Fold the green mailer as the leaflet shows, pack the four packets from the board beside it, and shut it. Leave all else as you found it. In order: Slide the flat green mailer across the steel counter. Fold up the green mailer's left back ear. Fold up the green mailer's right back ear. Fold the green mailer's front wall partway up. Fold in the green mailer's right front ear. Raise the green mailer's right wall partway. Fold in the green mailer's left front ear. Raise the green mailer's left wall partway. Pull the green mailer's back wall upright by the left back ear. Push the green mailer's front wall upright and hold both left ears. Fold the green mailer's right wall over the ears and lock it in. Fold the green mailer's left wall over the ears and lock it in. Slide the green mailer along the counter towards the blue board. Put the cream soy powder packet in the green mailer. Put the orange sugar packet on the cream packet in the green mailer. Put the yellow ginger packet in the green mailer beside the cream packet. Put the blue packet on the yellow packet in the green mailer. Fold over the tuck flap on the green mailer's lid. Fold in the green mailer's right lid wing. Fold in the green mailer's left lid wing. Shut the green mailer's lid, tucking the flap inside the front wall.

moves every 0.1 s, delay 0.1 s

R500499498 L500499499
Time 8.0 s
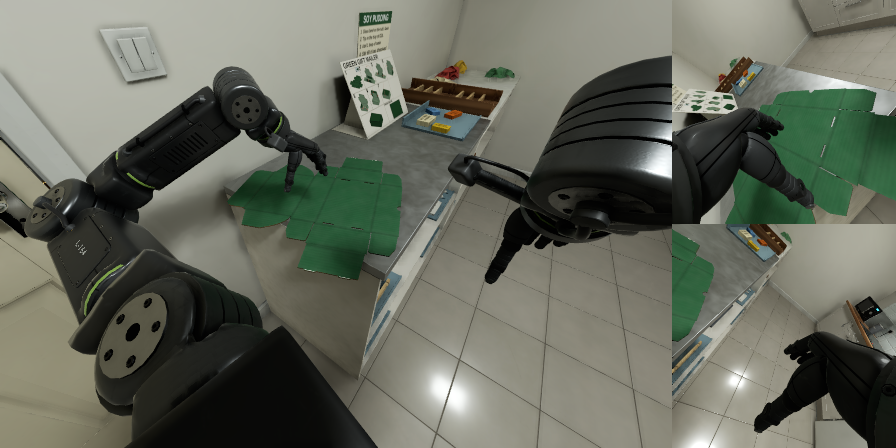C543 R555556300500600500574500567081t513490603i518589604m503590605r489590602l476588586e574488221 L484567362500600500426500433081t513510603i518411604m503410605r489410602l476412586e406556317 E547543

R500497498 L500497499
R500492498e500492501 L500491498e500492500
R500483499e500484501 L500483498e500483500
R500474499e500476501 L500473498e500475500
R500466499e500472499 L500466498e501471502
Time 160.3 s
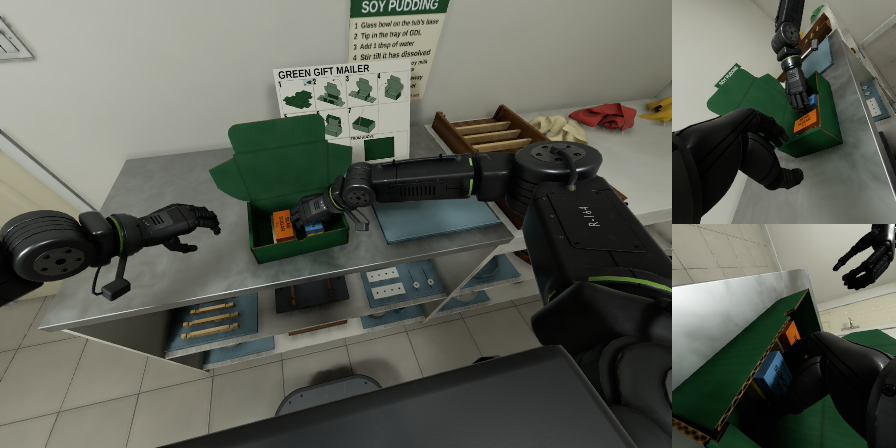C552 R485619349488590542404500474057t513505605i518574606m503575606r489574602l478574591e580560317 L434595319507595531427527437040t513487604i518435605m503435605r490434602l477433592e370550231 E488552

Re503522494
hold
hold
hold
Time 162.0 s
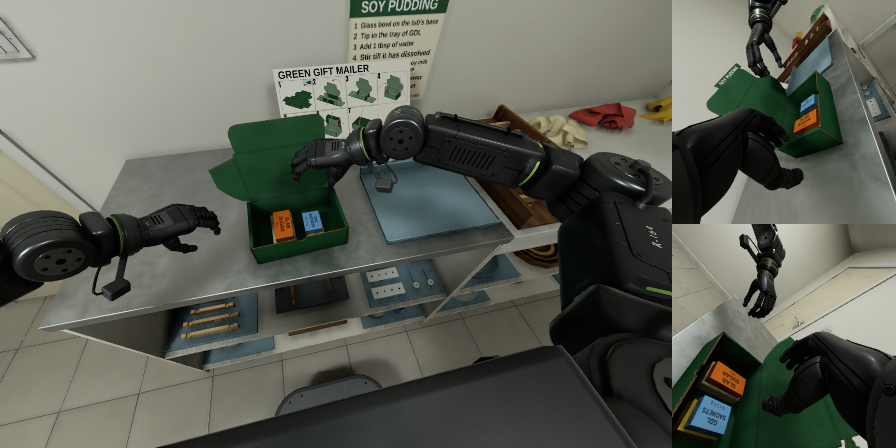C552 R488579346460589523409459499049t513508605i518570606m503569606r489569602l477571591e595556309 L434595319507595531427527437040t513487604i518435605m503435605r490434602l477433592e370550231 E488552

R514459510490518534500t500500499i500500499m500500499
R509460512493519533500t500499500i500499500m500501500
R504464511496517530500t500497500i500501500
R500467509499514527500
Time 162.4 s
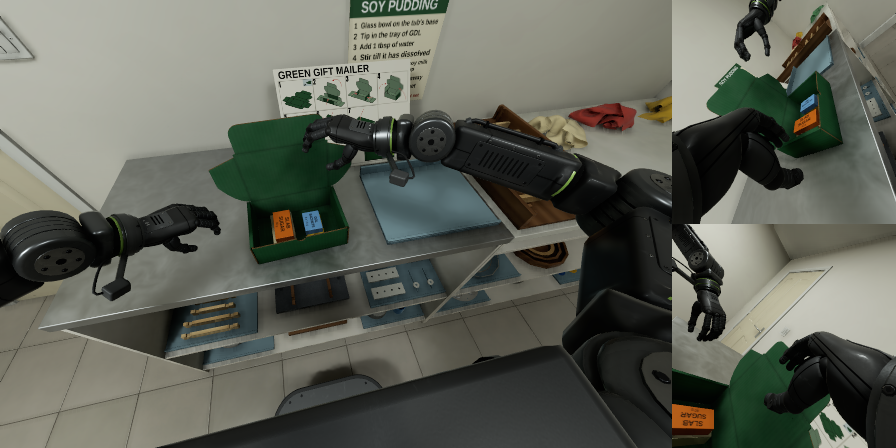C552 R492564349434571524433429523046t513510604i518569605m503568605r489569602l477571591e604558301 L434595319507595531427527437040t513487604i518435605m503435605r490434602l477433592e370550231 E488552

R497471508501512525500
R495471514504514526500
R494470524506518528500
R491472539510522529500
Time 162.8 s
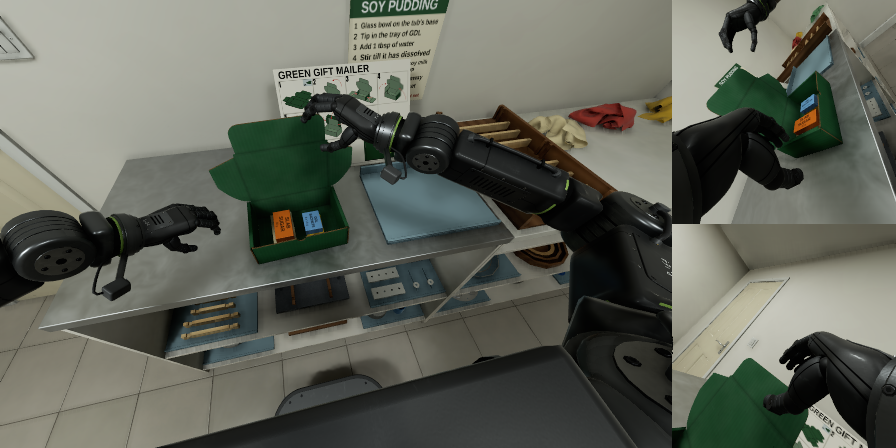C552 R490554352421551534457414529046t513510604i518569605m503569605r489569602l477571591e597577300 L434595319507595531427527437040t513487604i518435605m503435605r490434602l477433592e370550232 E488552

R487477553513524528500
R482487562516523523500
R478496562517520517500
R481502547514514510500
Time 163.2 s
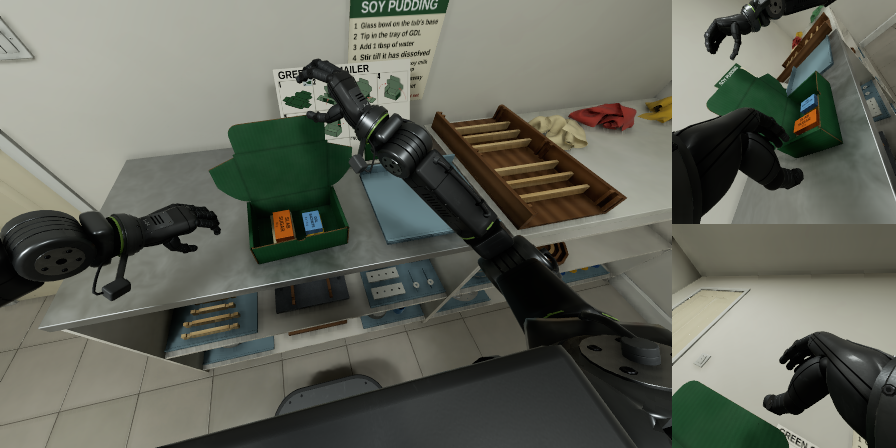C552 R486546369421522556488403522046t513510604i518569605m503569605r489569602l477571591e571598301 L434595319507595531427527437040t513487604i518435605m503435605r490434602l477433592e370550231 E488552

R488503527
R495502511504505502500
hold
hold
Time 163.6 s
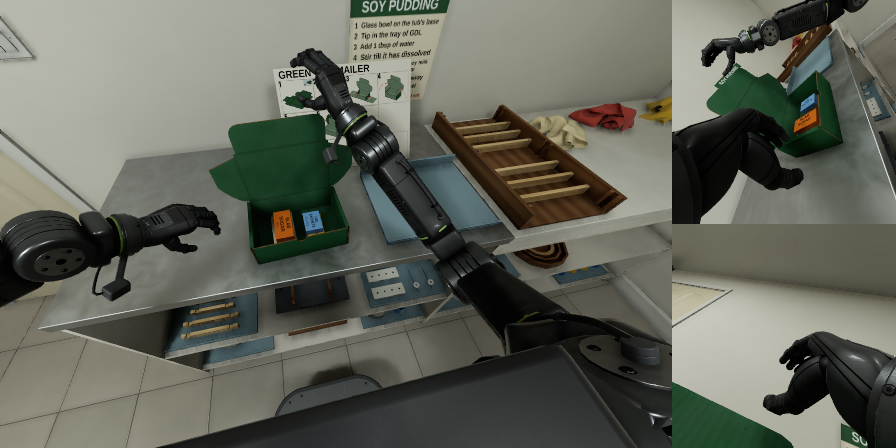C552 R482546378425512565496401514046t513510604i518569605m503569605r489569602l477571591e562601301 L434595319507595531427527437040t513487604i518435605m503435605r490434602l477433592e371550231 E488552

hold
R501506500 L505497495505505503500t500498500i500501500m500501500r500502500l500501500
R501510499501500500500 L512496492509510505500t500496500i500502500l500502500
R503511494503500501500 L525496495511514509500t500491500i500505500m500502500
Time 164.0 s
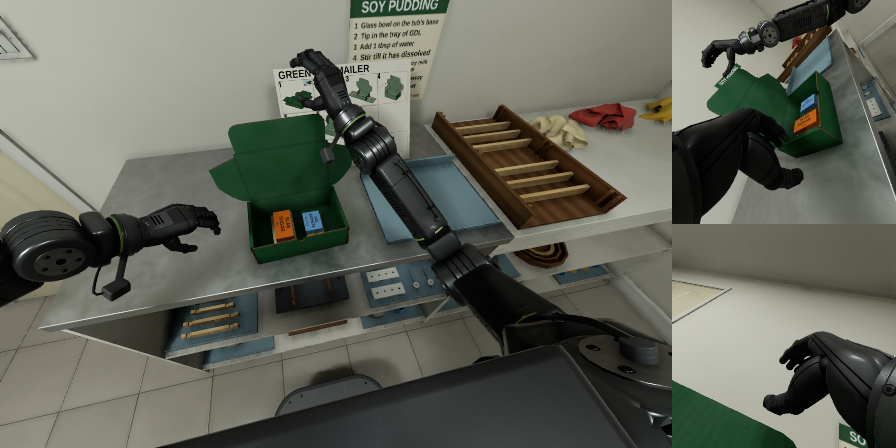C552 R482547378426512566496401514046t513510604i518569605m503569605r489569602l477571591e561601301 L434595318507594533426527439039t513486604i518435605m503435605r490435602l477433592e370550231 E488552

R504508488506500502500 L537499503510515513500t500498500i500501500m500501500l500501500
R506505484508500502500 L548503515506513515500t500502500
R506504483509500502500 L554508526502510516500e517502576
R506504483509500502500 L556513535500508516500e526504585
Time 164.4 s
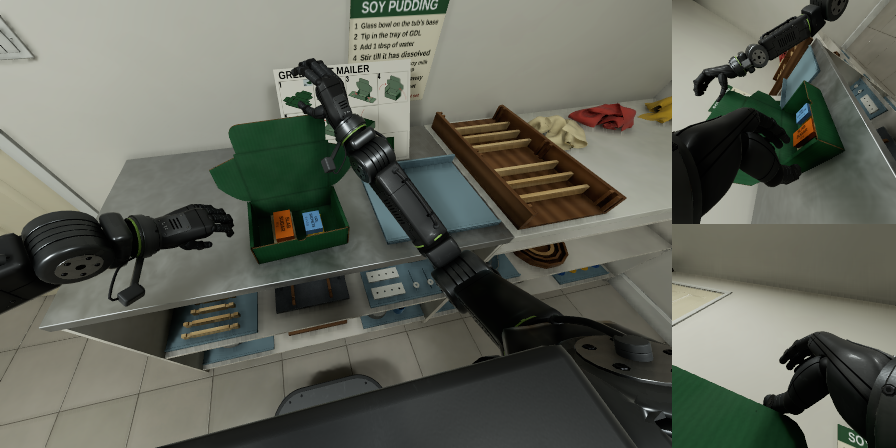C552 R482549376426508567498400509045t513511604i518569605m503569605r489569602l477571591e562604299 L443595319502591541415523452033t513483604i518437605m503436605r490436602l477434592e371550238 E488552

R506504482509500503500t500497500 L552519541499505514500e532506582
R506504482509499503500t499495500 L541528543500504510500
R506505482509499503500t499493500 L529537542500502506500
R505506482509500502500t499491500 L516544535
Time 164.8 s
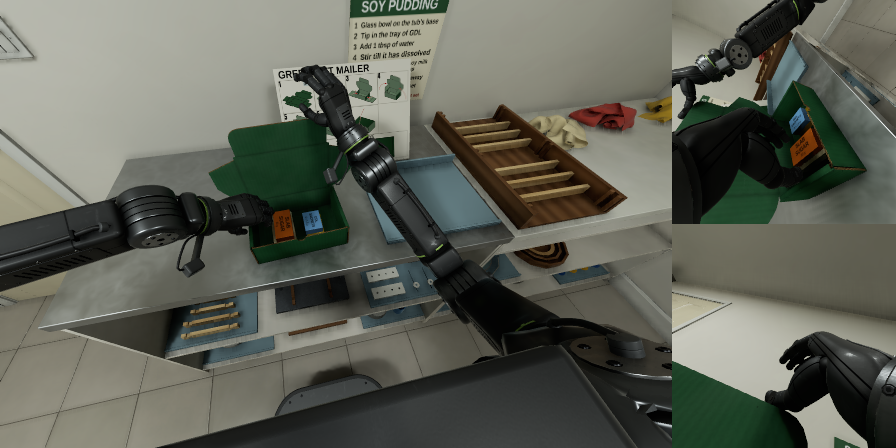C552 R484549370426498567500400498040t513516604i518569605m503569605r489569602l477571591e563607294 L459601333490591540409509459036t513485604i518437605m503436605r490436602l477434592e382553267 E488552

R505508483507500502500t499490500 L508546526
R505510484506500502500t499488500 L503540517
R505511485506500502500t499487500 L500532510
R505512486506500502500t499485499 L499521505
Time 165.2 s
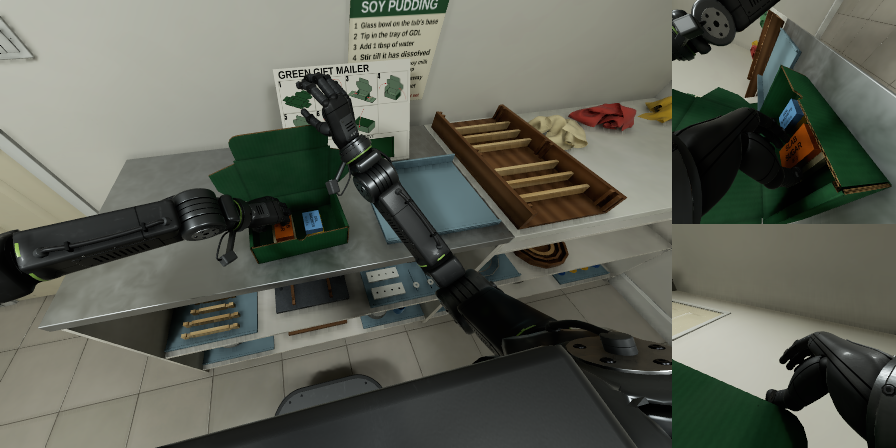C552 R486550365426492566502400490039t513517605i518569605m503569605r489569602l477571591e564610290 L462614341489591541409507459036t513485604i518436605m503436605r490436602l477434592e387560273 E488552

R504513486505500502500t499483499
R504514487505500501500t499480499
R504516488505500501500t498478499
R504522488506500502500t499476499
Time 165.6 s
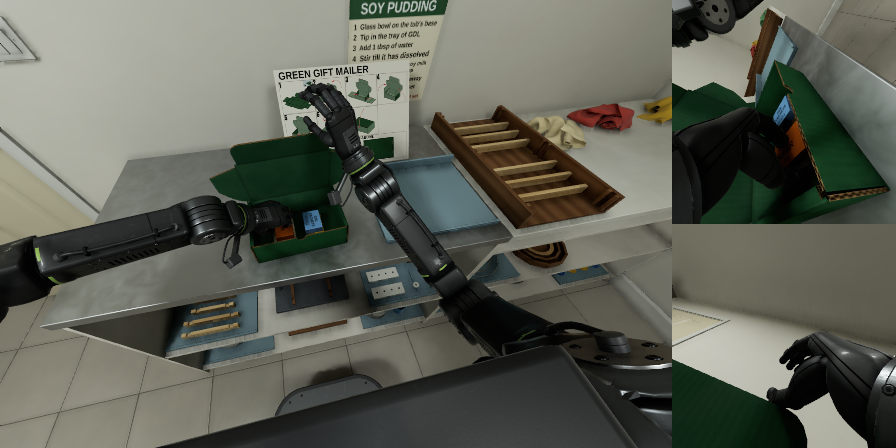C552 R487552360426487566504401485037t513519604i518569605m503569605r489569602l477571591e565612288 L462616343490590542409509459036t513485604i516437604m503436605r490436602l477434592e387561274 E488552

R504529489506499502500t498475498 Li502499501
R503532493499499500500t498478497
R502531497490499498500t498485497 Li502498502
R500525505479499495500 Li503498502
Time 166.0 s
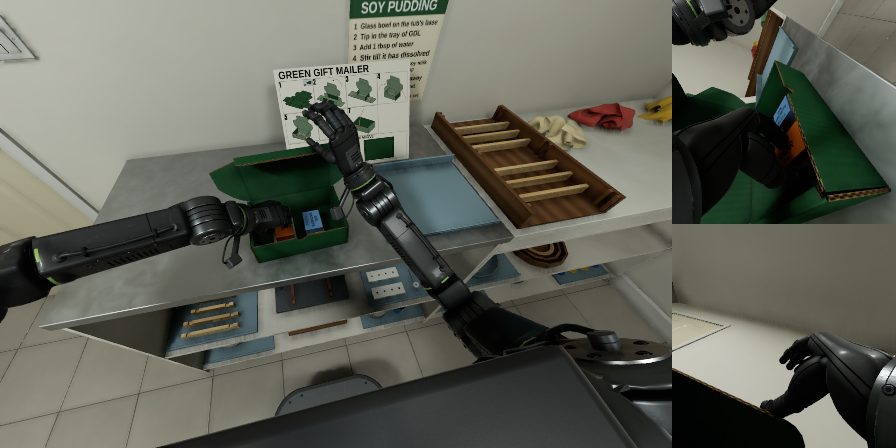C552 R488559356426484565505402482057t512499604i518569605m503569605r489569602l477571591e567615281 L462616342491590542409509460036t513485604i516438604m503436605r490436602l477434592e387561273 E488552

R497517512472499492500t499496498
R496510515468499491500t499498499
R497507515466499490500t499500499 Li503497501
R497505513465499491500t499501499 Li503496501
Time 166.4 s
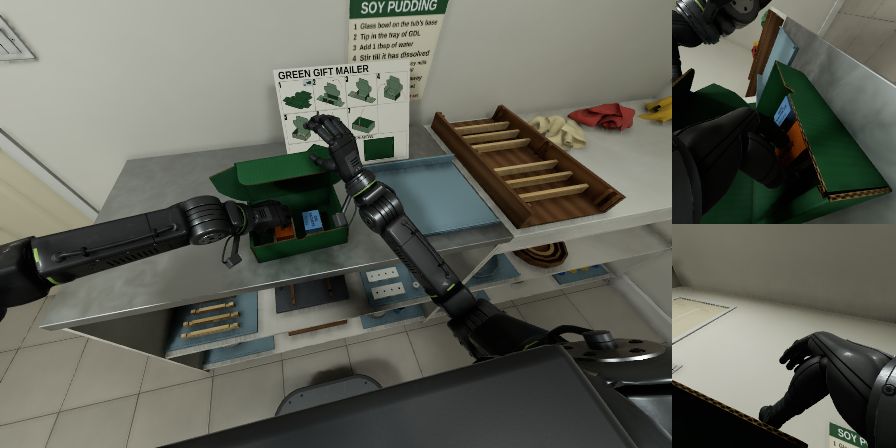C552 R487565359425508565498400510057t512499603i518569605m503569605r489569602l477571591e568615281 L462616342491590542409510460036t513485604i517438605m503436605r490436602l477434592e387561273 E488552

R498505511465499491500t500502499
R498505510465499491500t500501499e498488521 Li503496501
R498505510465499491500t500500499e497484526
R497506511465499490500t500498500 Li504496501
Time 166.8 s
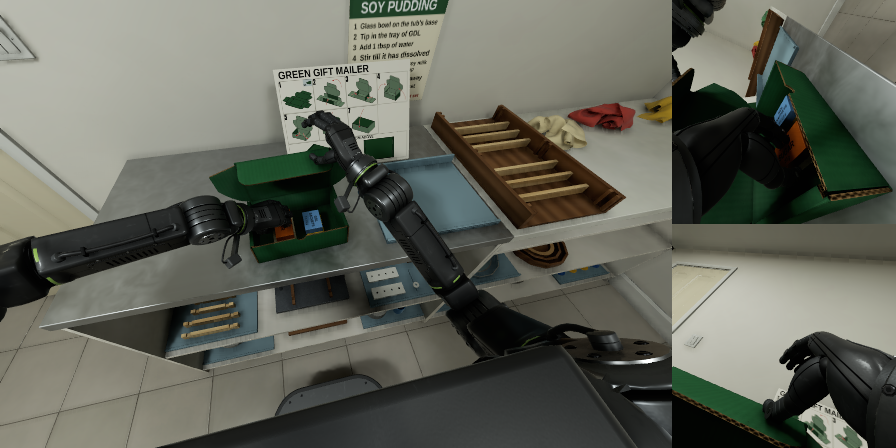C552 R487567362426535557489409541050t512506603i518569605m503569605r489569602l477571591e568613285 L462616342491590542409510460036t513485604i517438605m503436605r490436602l477434592e387561273 E488552

R497506511465499491500t500497500
R497507511465499491500t500496500 Li504495501
R497508510465499491500
R497510510466500491500t499495500
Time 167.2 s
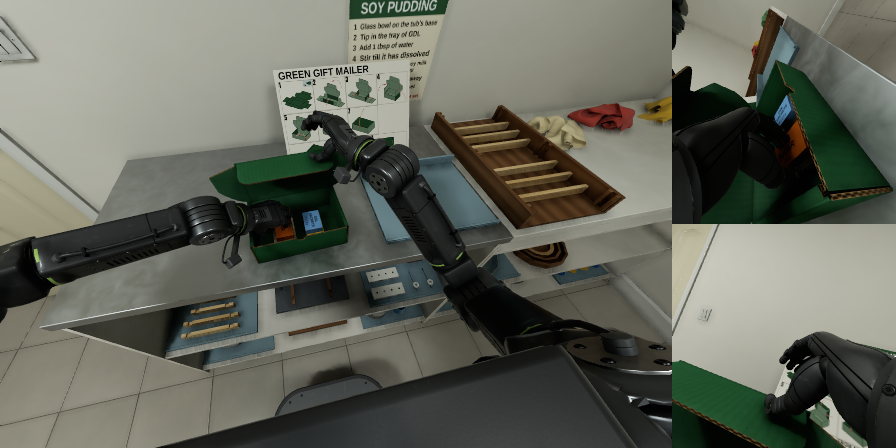C552 R486570364430562535480436574045t513511602i518569605m503569605r489569602l477571591e565605297 L462616342491590542409510459036t513485604i518437605m503436605r490436602l477434592e387561273 E488552

R497511509466500490500t499495501e492469533
R497512509465500491500t498495501e500463534
R498513509467500491500t497496502i500497500m500497500r500497500l500496500e506459532 Li503495501
R499515507476500493500t497500503i500495500m500495500r500495500l500494500e509469522
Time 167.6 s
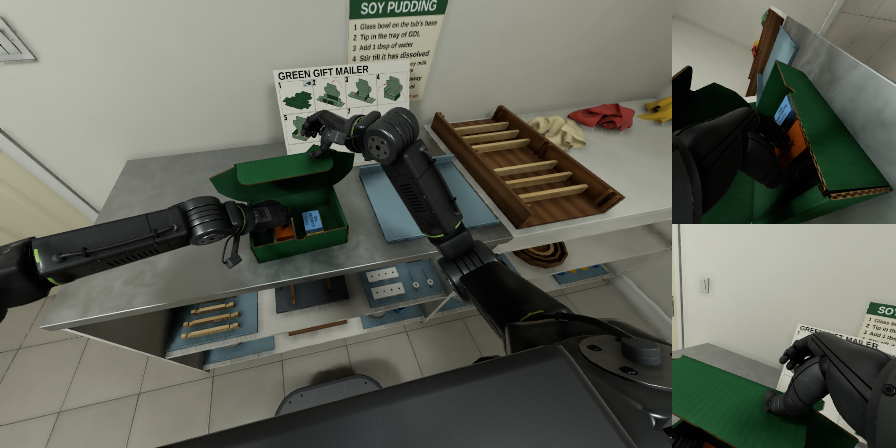C552 R485572366437577509475469592043t516513602i518569605m503569605r489569602l477571591e564594307 L462616343491590542409510459036t513485604i518437605m503436605r490436602l477434592e387561273 E488552

R499517504486500496500i500495500r500495500l500494500e511482511
R499518502t496502502i500495500m500495500r500495500l500494500e511493502 Li503494501
R499518502t495503501i500496500m500495500r500495500l500494500e511498499
R498517502t494504500i500496500m500495500r500495500l500494500e510499497
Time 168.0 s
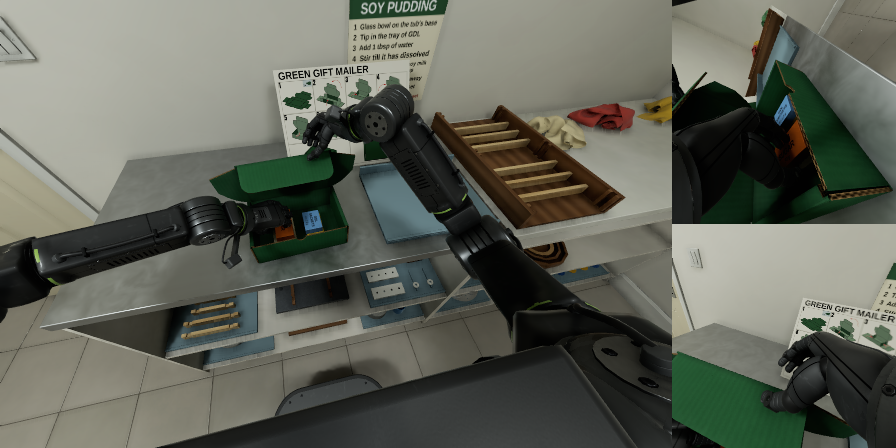C552 R485576366440580495474487596038t518512604i518563605m503563605r489563602l477563591e567589310 L462616343491590542409510459036t513485604i518437605m503436605r490436602l477434592e387561273 E488552

R499513502i500501500m500495500r500494500l500495500e510498498
R500509501t497505500m500499500r500494500l500495500e510497499
R501508500t497505500i500502500m500501500r500494500l500495500e509496500
Rt497501500m500499500r500499500l500500501
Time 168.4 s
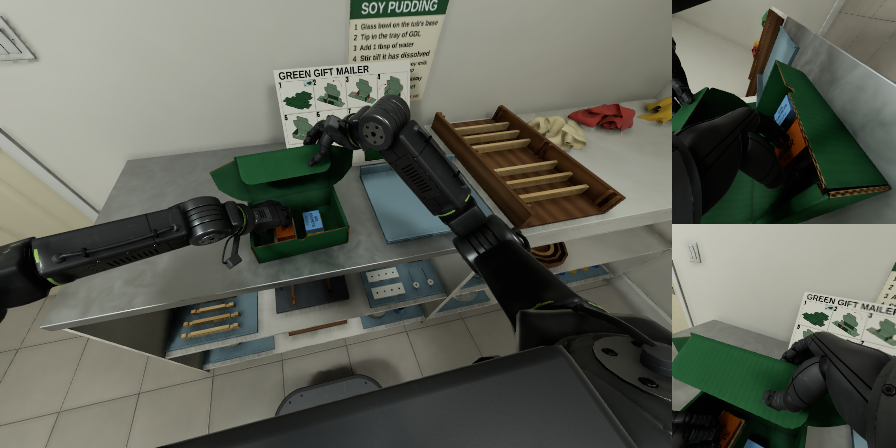C552 R485580366440580495474487596034t515514605i518562605m503559605r489558603l477558592e570589310 L462616342491590542409510459037t513485604i518435605m503436605r490436602l477434592e387561273 E488552

R500505501t498507499i500496500m500497500r500498499l500500501 Li503496501
R500504501t498508499 Li503497501
Rl500500499 Li503497502
Rm500499499
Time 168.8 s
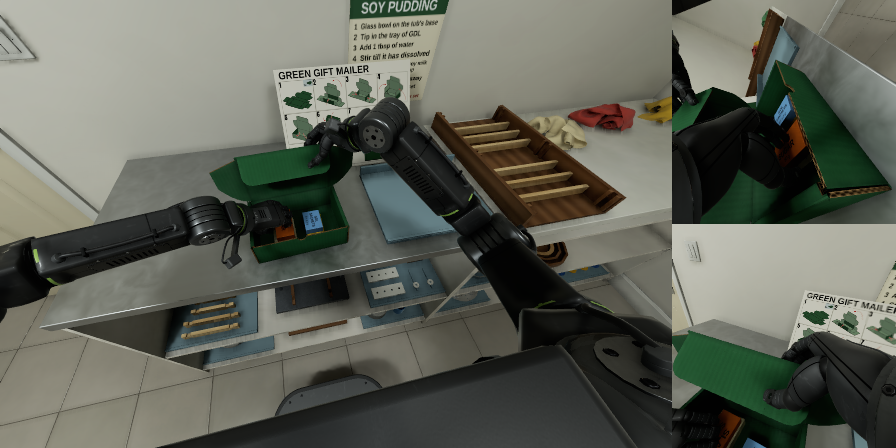C552 R485581366440580495474486596030t516516605i518560605m503558606r489557602l477557593e572588310 L462616342491590542409510459037t513485604i518436605m503436605r490436602l477434592e387561273 E488552

Rt497507499i500499500m500498499
Rt497510498i500495499m500495499l500499500
R500503502t498511498
Rt498512498i500495499m500494499r500497499
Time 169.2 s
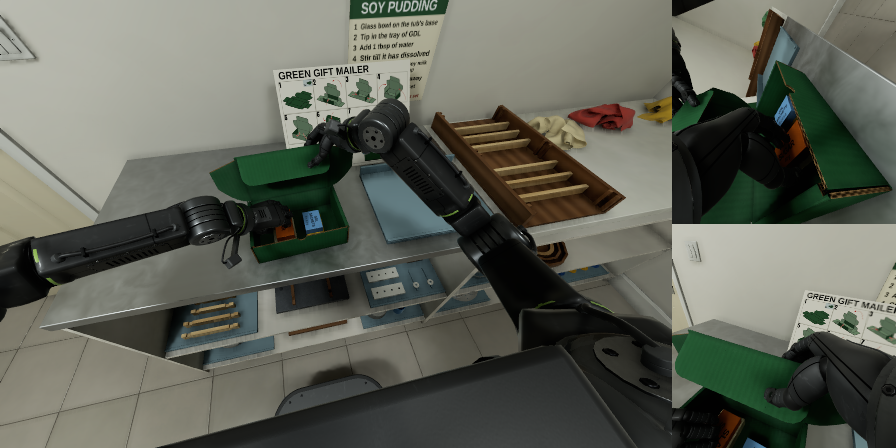C552 R485581366440580495474486596028t515518604i518559605m503557605r489557602l477557591e572588310 L462616342491590542409510459037t513485604i518436606m503436605r490436602l477434592e387561273 E488552

Rt499513497i499495499m500494498 Li503496500
Rt499514497i499494499m500494498
Rt500514496i499493498m501493498r501497500l500499500
Rt500514496i500493498m501493498 Li503497500
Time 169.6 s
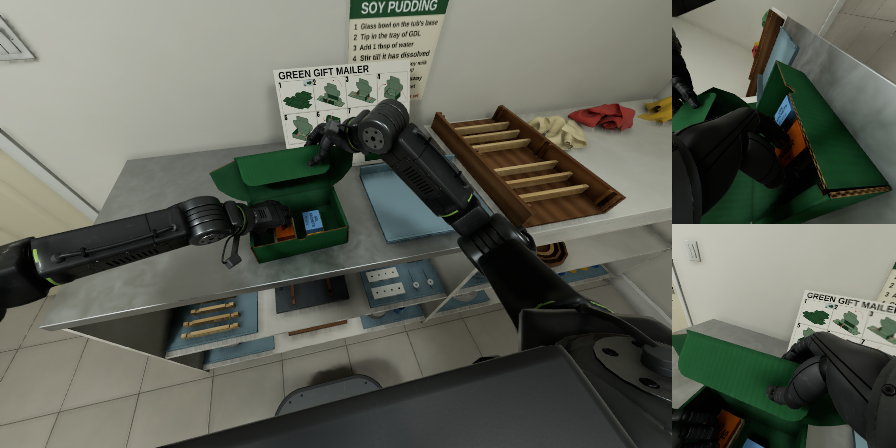C552 R485581367440580495474486596020t515523604i517555605m503555605r489555602l477556592e572588310 L462616342491590542409510459037t513485604i518436606m503436605r490436602l477434592e387561272 E488552

Rt500510498i500495499m500495499
Rt500502500i500499500m499499500r499500500
Rt500497500i500502500m499502500r499502500l500501500
Rt500497500i500503500m500503500r499503500l500502500 Li503498501
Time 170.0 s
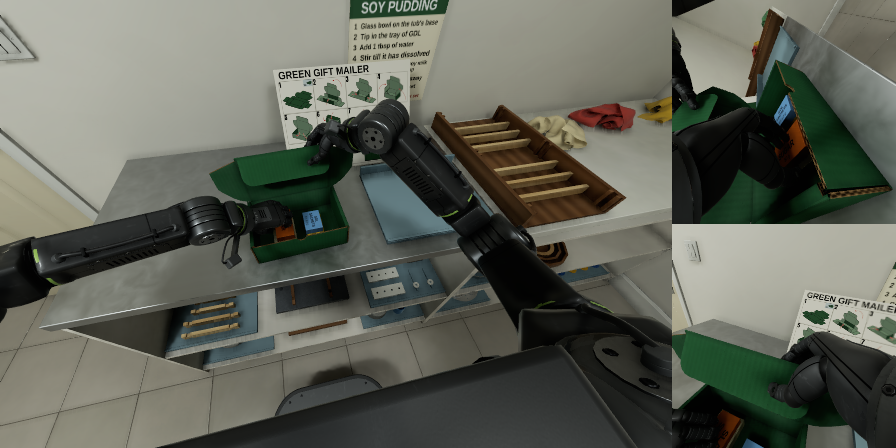C552 R485581367440580495474486596018t515524604i517555604m503554605r489554602l477556592e572588309 L462616342491590542409510459037t513485604i518436605m503436605r490436602l477434592e387561272 E488552

Rt499497500i500503500m500503500r500503500l500503500
Rt499497500i500503500m500503500r500503500l500504500
Rt498494501i500506501m500507500r500507500l500508500
Rt497486501i500512501m500513500r500511500l500513500
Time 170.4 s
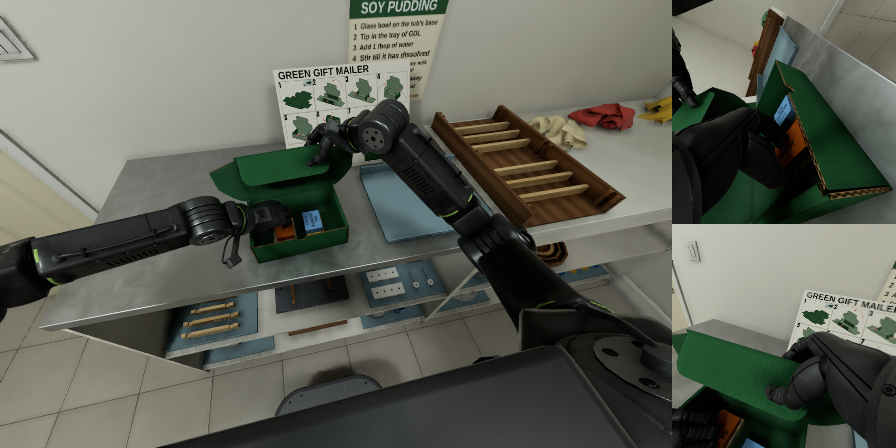C552 R485581367440580495474486596027t516519604i518559605m503558605r489558602l477559592e572588309 L462616342491590542409510459037t513485604i518436605m503436605r490436602l477434592e387561272 E488552

Rt495483500i500513500m500513500r500512500l500513500 Li503498501
Rt495484499i500509500r500510500l500509500 Li503498502
Rt495489499
Rt496494499l500502500 Li503498502
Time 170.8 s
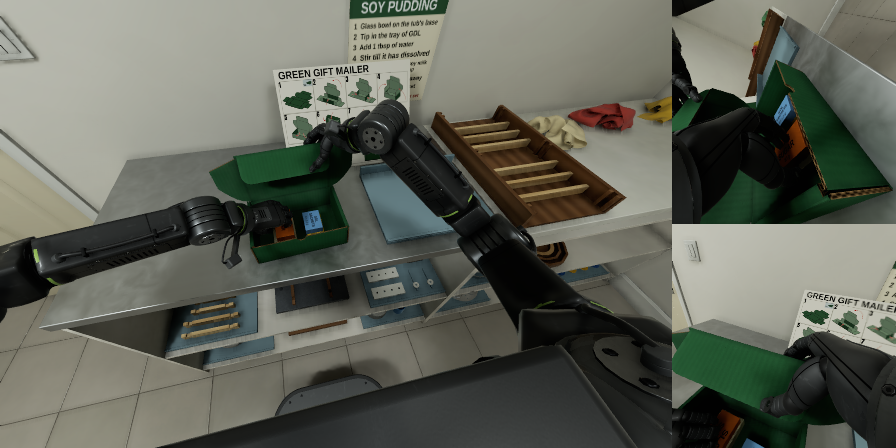C552 R485581367440580495474486596058t513501604i518572605m503572605r489571602l477574592e572588309 L462616342491590542409510459037t513485604i518436605m503436605r490436602l477434592e387561272 E488552

R500499500 Li503498501
R502491500t498501500
R504480501499500501500t498503500
R511466505497499504500t498505500e510477510
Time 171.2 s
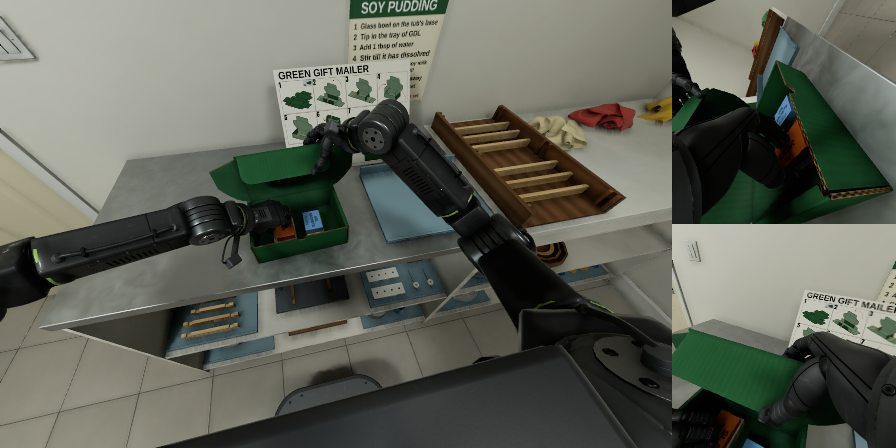C552 R485580366440580495474486596062t512498604i518573605m503572605r489573602l477575592e572587310 L462616342491590542409510459036t513485604i518436606m503436605r490436602l477434592e387561272 E488552

R520456511495499507500t499505500e515471511
R535460518493499510500t499505500e523474505
R549471523492499512500t500505501
R560487526491499513500
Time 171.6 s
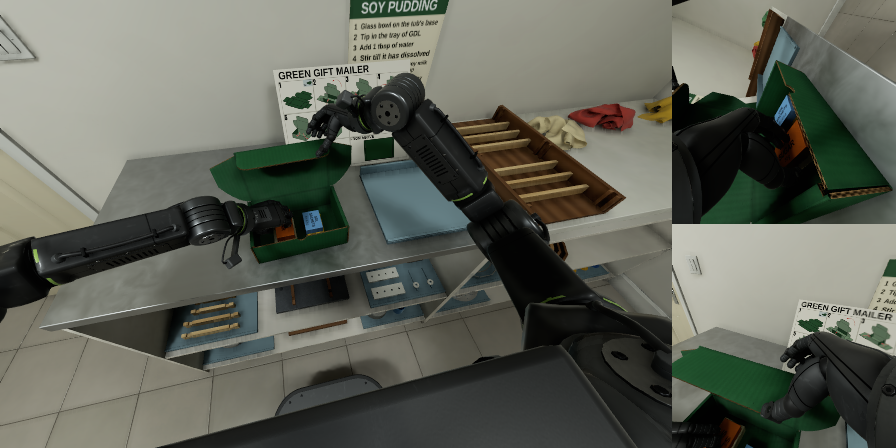C552 R492568369435575491474489596057t511503604i518573605m503572605r489573602l477575592e577580312 L462616342491590542409510460037t513485604i518436606m503436605r490436602l477434592e387561272 E488552

R565501526491499513500t501503501
R564516524491499512500t501501500 Li503498500
R559530521492499511500t501500500
R545546515493500509500t501500500
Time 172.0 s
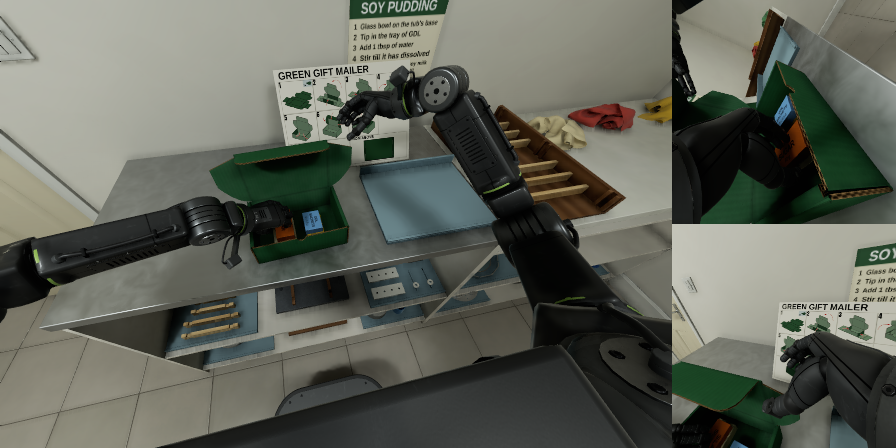C552 R510569377426565483474495596054t512506605i518573605m503572605r489573602l477575592e585581307 L462616342491590542409510459036t513485604i518436605m503436605r490436602l477434592e387561272 E488552

R529558509494500506500
R512564503496500504500
R500562499497500502500
R496545498
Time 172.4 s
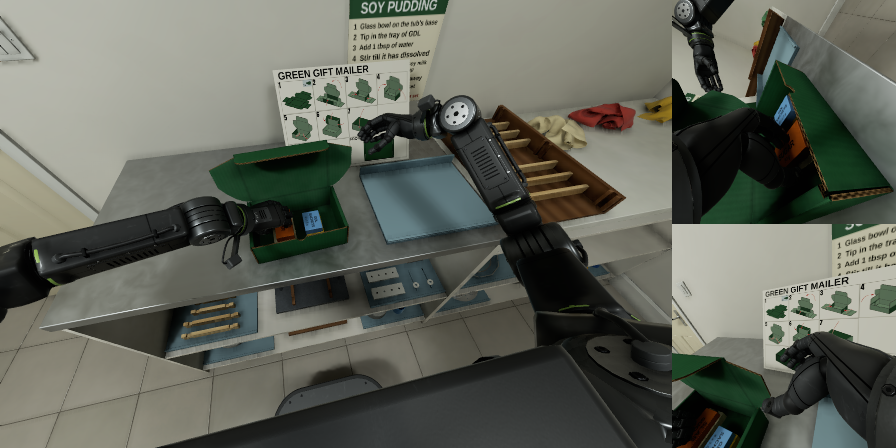C552 R519585380421558479473499596054t512506605i518573605m503572605r489573602l477575592e587589301 L462616342491590542409510459036t513485604i518436605m503436605r490436602l477434592e387561272 E488552

R496527498
hold
hold
R500501500
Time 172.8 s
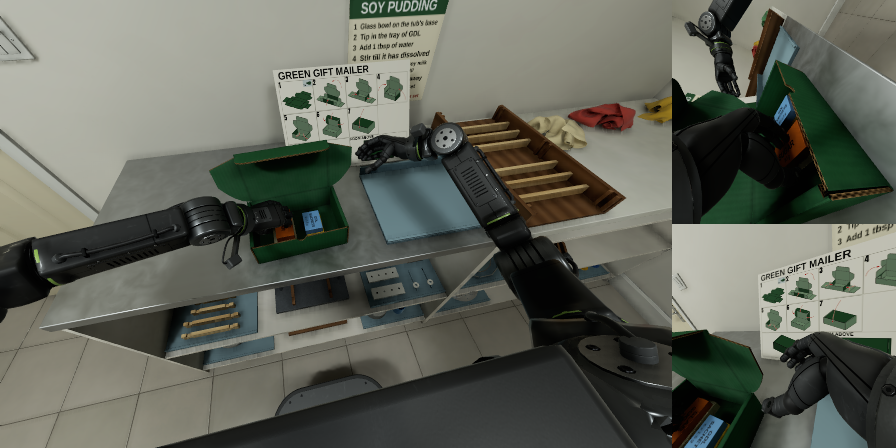C552 R518594379421557478474500596054t512506605i518573605m503572605r489573602l477575592e586591299 L462616342491590542409510459037t513485604i518436605m503436605r490436602l477434592e387561272 E488552

hold
Li503499501
Li503499502
hold
R499500501
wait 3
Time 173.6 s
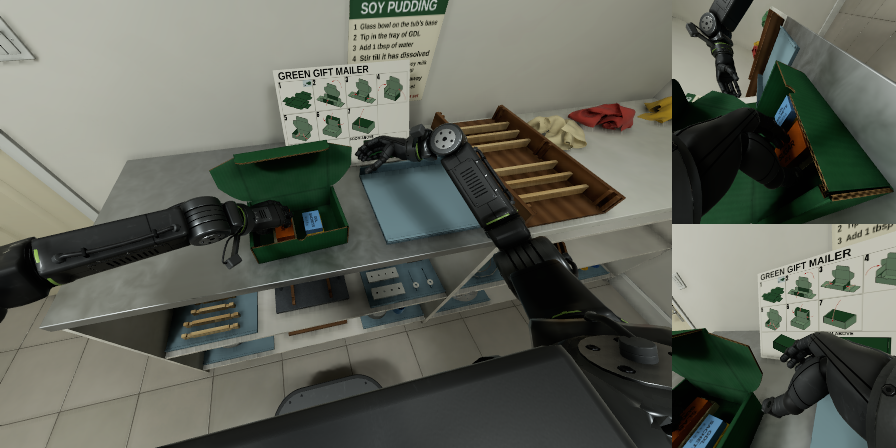C552 R518594379421557478474500596054t512506605i518573605m503572605r489573602l477575592e586591300 L462616342491590542409510459036t513485604i518437606m503436605r490436602l477434592e387561272 E488552

Li503498500
hold
Li503497500
R489499494 L498509500
R469496484
R464495470
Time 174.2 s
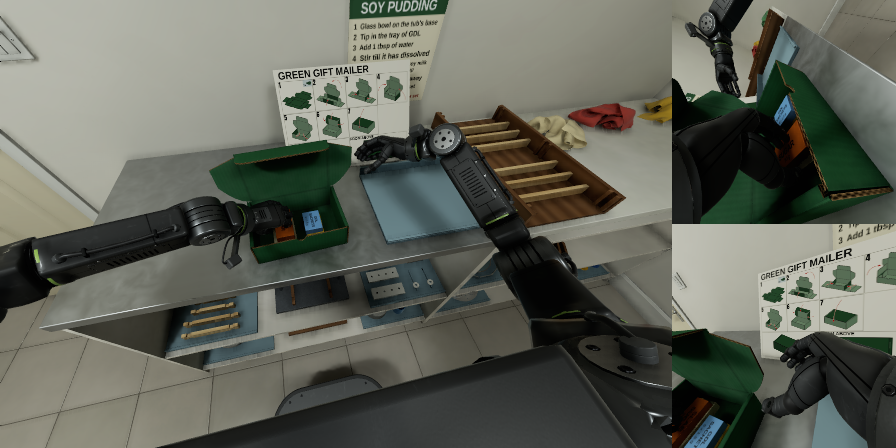C552 R516594378421557479474500597054t512506605i518573605m503572605r489573602l477575592e585592299 L462616342491590542409510459037t513485604i518436605m503436605r490436602l477434592e387561272 E488552

R476496458
R490499451
R495502448
R487503452m501500500
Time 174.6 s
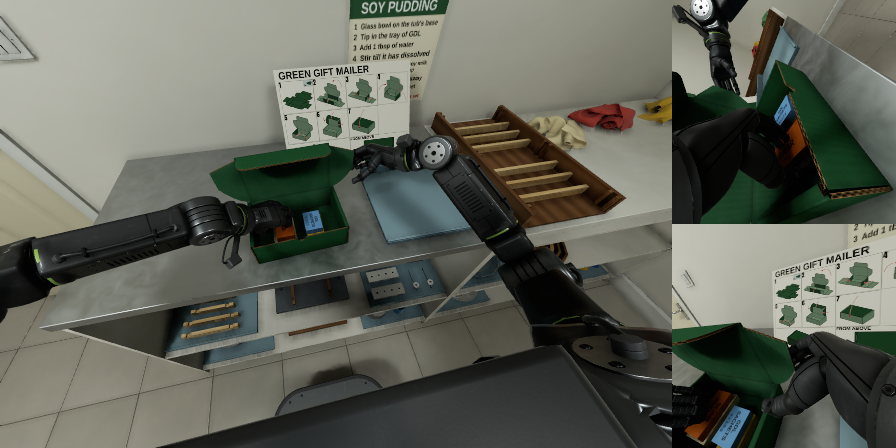C552 R510593365421558479475500597055t512506605i518574605m503574605r489573602l477575592e590595293 L462616342491590542409510460037t513485604i518436605m503436605r490436602l477434592e387561272 E488552

R474501459m501499500
R462499471i500497500m501498500 Li502498502
R452497484i501495500m500499500
R449497499
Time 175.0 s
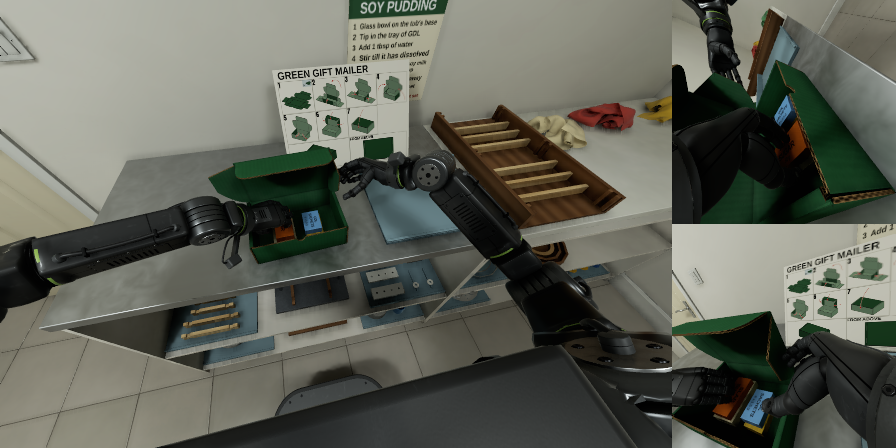C552 R500593355421557479475500597055t512506605i516575605m504573605r489573602l477575592e589598291 L462616342491590542409510459036t513485604i518437606m503436605r490436602l477434592e386561272 E488552

R451498513i502495500 Li503497501
R460499522 Li503497501
R472500525
R484500521i500502500
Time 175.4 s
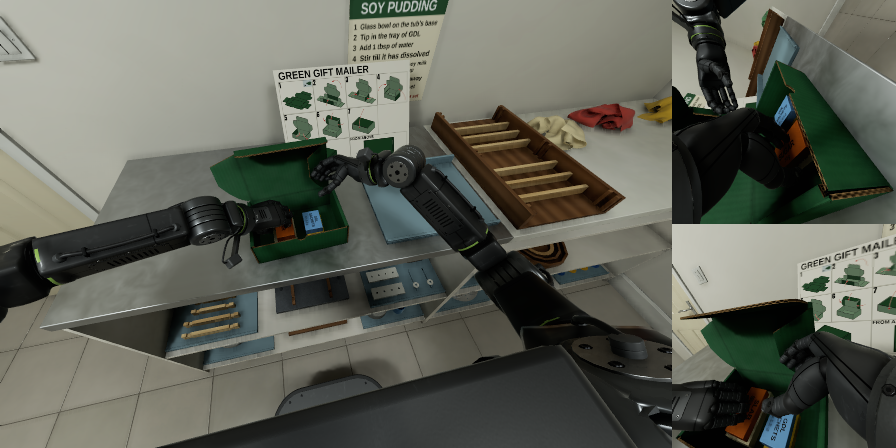C552 R488593359421557478474500596052t512506605i518570605m503571605r489573602l477575592e578599298 L462616342491590542409510459037t513485604i517436606m503436605r490436602l477434592e387561273 E488552

R492500514i500503500m500502500
Li503498500
Rm501503500
R506500493 Li503499500
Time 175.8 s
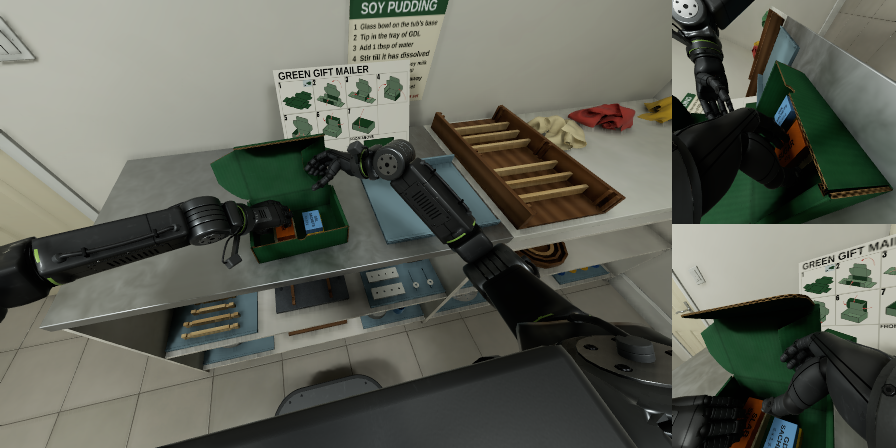C552 R486593363421557478474500596053t512506605i518572605m503571605r489573602l477575592e575598300 L462616342491590542409510459037t513485604i517435606m503436605r490436602l477434592e387561272 E488552

R519501476m501504500
R535502466
R549502466
R559500476 L500500491t500504500i503496500m500496500r500496500l500496500
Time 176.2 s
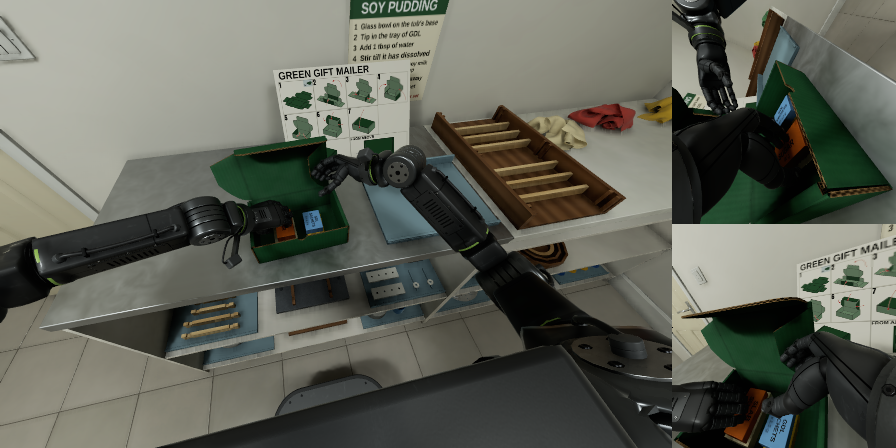C552 R492593356421557479474500597054t512506605i518572605m504574605r489573602l477575592e580599296 L462616342491590542409510459037t513485604i518435605m503436605r490436602l477434592e387561272 E488552

R564498490i499500500m499499500 L501486476i503495500
R557497497503496498500t500504500i499494500m499494500r501495500l500495500 L500471461498498501500
R541497496509492496500m500489500l500491500 L494458452498497500500
R525498492514489493500t500504500i500494500m500495500r500495500l500496500 L488458452495495496500i498501500
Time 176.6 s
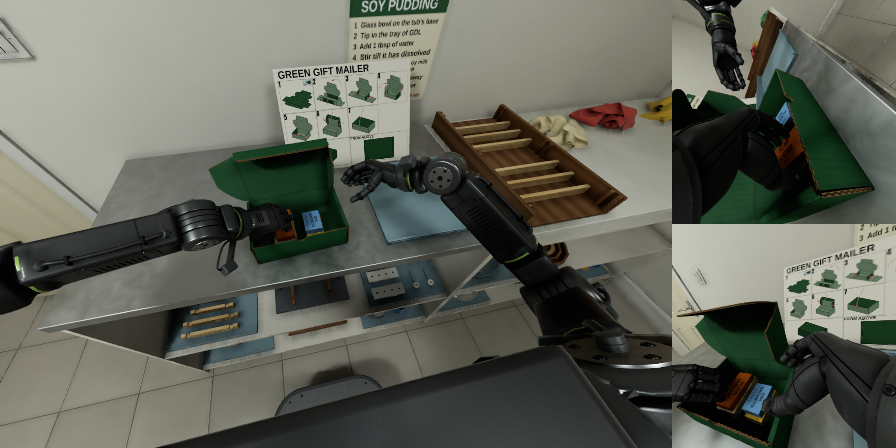C552 R510593352421558479473499596050t512508605i517570605m503571605r489571602l477572592e595595285 L462612335490591541409508458045t513489604i520430605m503432605r490432602l477431592e385560269 E488552

R514499491518487491500t500504500i500495500m500495500r500495500l499497500 L481466460491492492500
R509501491519486491500t500504500r500496500l500498500 L478476471488489488500i498502500
R507501492519486491500t500504500m500497500r500497500l500497500 L478483480486487486500
R507501491519485491500t500501500m500499500 L479487485485486485500
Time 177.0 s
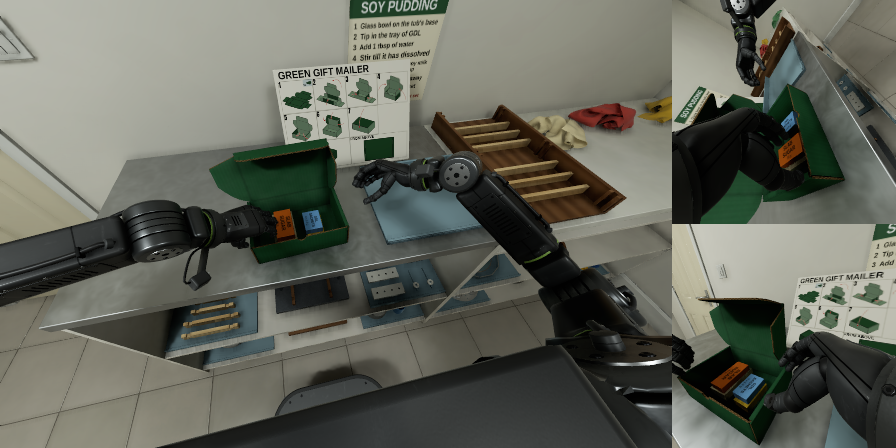C552 R516593350431570480458483589038t512513605i517564605m503564605r490565602l477566592e601592283 L456601323495595531415513448045t513489604i518432605m503432605r490432602l477431592e377554257 E488552

R507500491519485491500t501507499i500496500m500498500 L479489488485485484500
R506500491519485490500t500503500i500499500m500499500 L480491490485485484500
R505500492520486490500t500501500i500501500m501500500 L480492491485485484500
R505500492520486490500m500501500 L481493493485486485500
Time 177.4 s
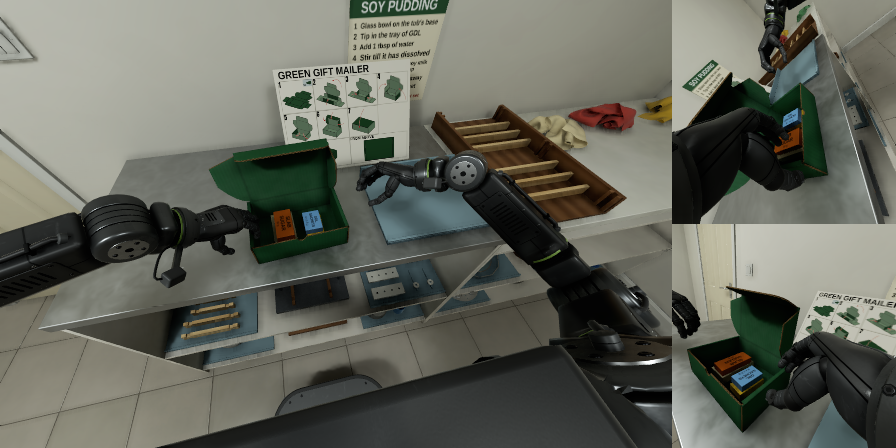C552 R518593347441580486442471576033t513517605i517562605m503563605r489564602l477566592e603590283 L451598319508598515427516434045t513489604i518432605m503432605r490432602l477431592e373553248 E488552

R504500492519486491500 L481494494485486485500
R504500492519485491500 L481493495486486484500
R504500492519485491500 L481493496487485484500
R503500492519485490500 L481493497487485484500
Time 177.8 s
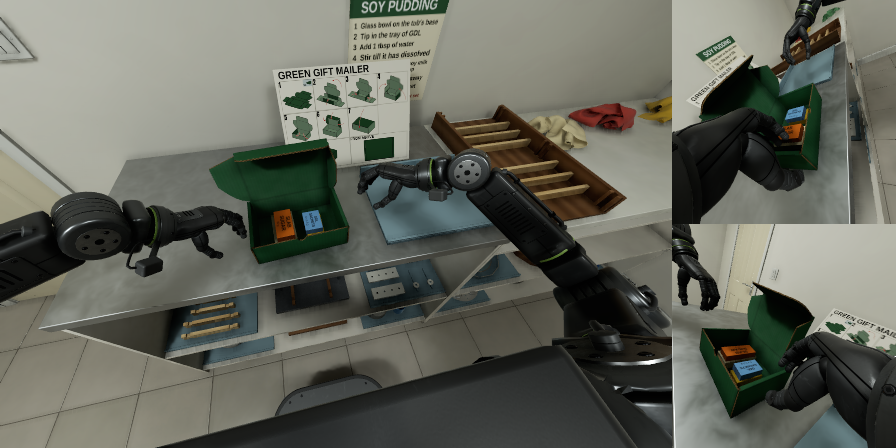C552 R519594346451587495428463559036t513516605i517564605m503564605r489564602l477566592e604589282 L445596317523597502441516421045t513489604i518432605m503432605r490432602l477431592e372552242 E488552

R502500492519486490500 L481494498488484484500
R501500492519486490500 L481495500488484484500
R501500492519486490500 L481495501489484484500
R501499492519485490500 L481495503490483484500
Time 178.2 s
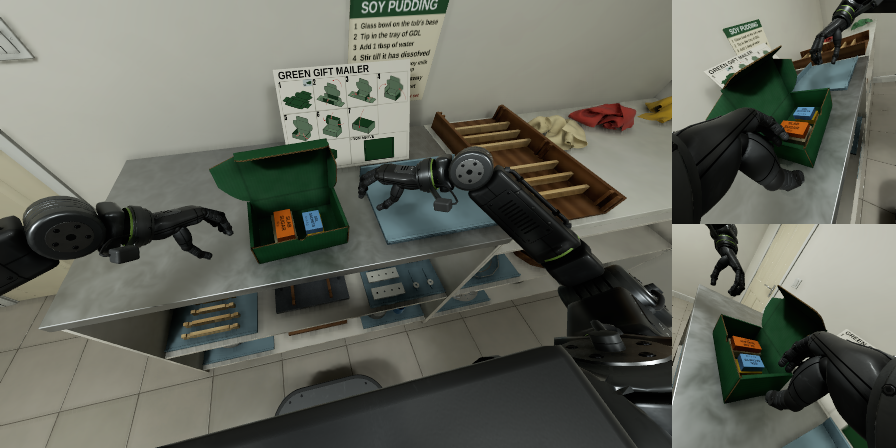C552 R520594344460591505418461542036t513515605i517564605m503564605r489564602l477566592e605588282 L441595317538592496456514411045t513489604i518432605m503432605r490432602l477431592e371552238 E488552

R500499491519485490500 L481495505491483484500
R498499491519485490500 L481495508492482483500
R496500491518486490500 L481495510493482484500
R493500491518486489500 L482496512494481484500
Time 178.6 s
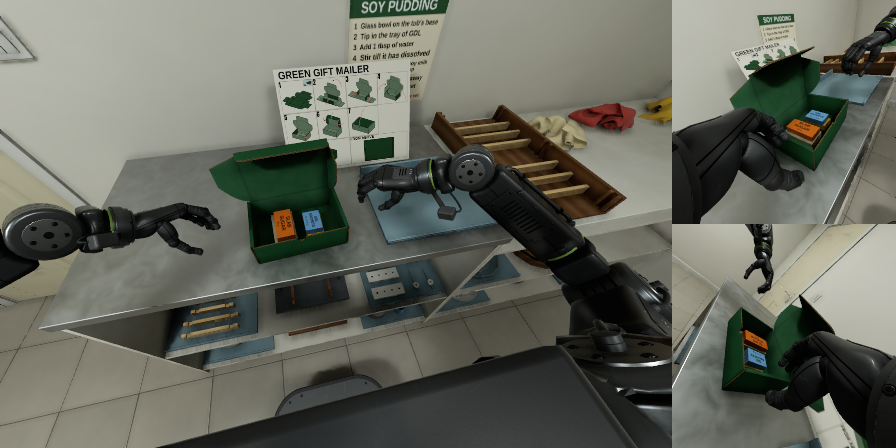C552 R520594342469593520408465518036t513515605i517564605m503564605r489564602l477566592e606586283 L435593319556583496477510403045t513489604i518432605m503432605r490432602l477431592e370552232 E488552

R490501492518486489500 L483496515495481484500
R481502492517486488500 L483497518496480484500
R468505494515487486500 L484497520496480485500
R454509497513489485500 L483498524497480485500e500499506
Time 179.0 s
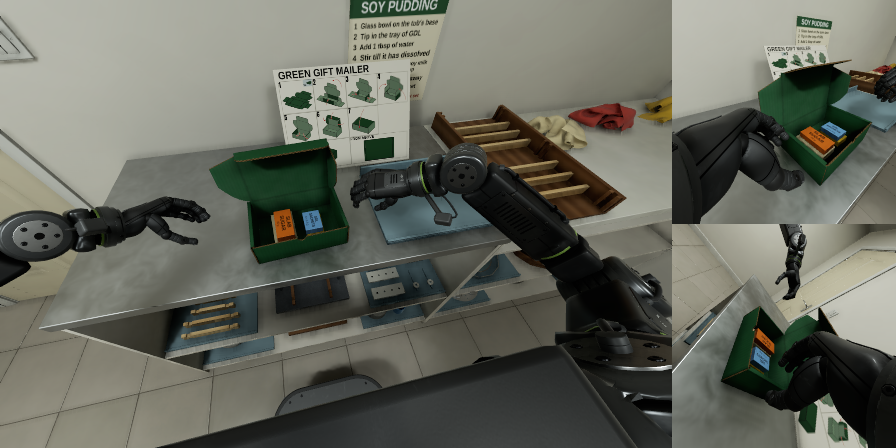C552 R515595340477592533403476499036t513515605i517564605m503564605r489564602l477566592e603586287 L430591325569572505499507400045t513489604i518432605m503432605r490432602l477431592e370552231 E488552

R442514502510491485500 L483498528497480485500
R439521510507494488500e447508541 L482499537497481486500
R444531518505497491500e451507533 L482500548498483488500
R456541522503498495500 L486502557498487491500
